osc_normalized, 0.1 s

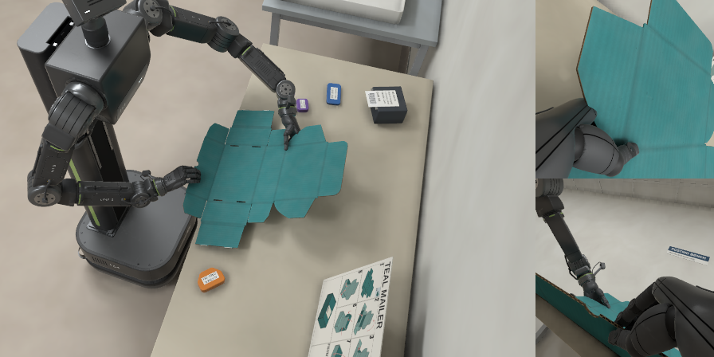R 329 -29 824, 63 61 -48, 41 26 87, 0, tips 15 33 104, 18 43 105, 3 42 104, -10 40 100, -23 43 92. L 584 140 877, -16 -96 -23, -87 2 50, 0, tips 18 -41 101, 17 -51 106, 2 -41 105, -10 -37 100, -23 -41 92. Base. Camera 794 -928 2373, -13 52 -84, 95 32 6

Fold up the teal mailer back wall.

[0.000, 0.000, 0.000, 0.000, 0.000, 0.000, 1.00, 0.000, 0.009, -0.011, 0.000, 0.000, 0.000, 0.000, 0.000, 0.000, -0.004, 0.008, 0.009, 0.000, -0.008, 0.000, -0.037, -0.003, 0.012, 0.016, -0.119, 0.000, 0.99, 0.013, -0.007, -0.007, 0.000, 0.000, 0.000, 0.000, 0.000, 0.000, 0.000, 0.000, 0.000, 0.000, 0.000, 0.000, 0.000, 0.000, 0.000]
